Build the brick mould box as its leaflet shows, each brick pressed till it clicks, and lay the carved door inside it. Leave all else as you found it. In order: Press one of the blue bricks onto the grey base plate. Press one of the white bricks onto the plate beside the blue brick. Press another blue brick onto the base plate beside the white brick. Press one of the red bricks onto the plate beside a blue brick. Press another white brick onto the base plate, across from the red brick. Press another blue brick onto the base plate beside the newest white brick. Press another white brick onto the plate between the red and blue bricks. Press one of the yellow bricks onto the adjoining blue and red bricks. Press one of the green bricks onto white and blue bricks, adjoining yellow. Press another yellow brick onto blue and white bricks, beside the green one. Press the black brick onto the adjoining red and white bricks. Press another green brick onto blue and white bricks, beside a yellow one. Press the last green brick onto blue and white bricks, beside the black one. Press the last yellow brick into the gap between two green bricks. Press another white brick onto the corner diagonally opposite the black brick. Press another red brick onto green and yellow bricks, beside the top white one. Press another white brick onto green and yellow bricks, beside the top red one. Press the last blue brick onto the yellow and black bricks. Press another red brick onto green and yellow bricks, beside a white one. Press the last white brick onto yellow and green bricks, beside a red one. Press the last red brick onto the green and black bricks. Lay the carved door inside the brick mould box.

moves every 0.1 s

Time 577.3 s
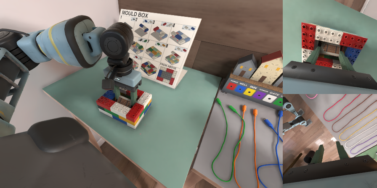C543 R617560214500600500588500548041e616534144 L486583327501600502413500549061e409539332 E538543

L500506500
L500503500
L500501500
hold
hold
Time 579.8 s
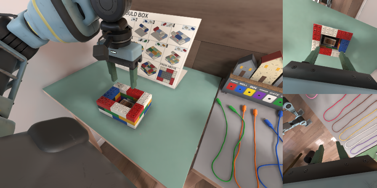C543 R617560214500600500588500548041e616534144 L486562327501600502413500549065e412531332 E538543

done
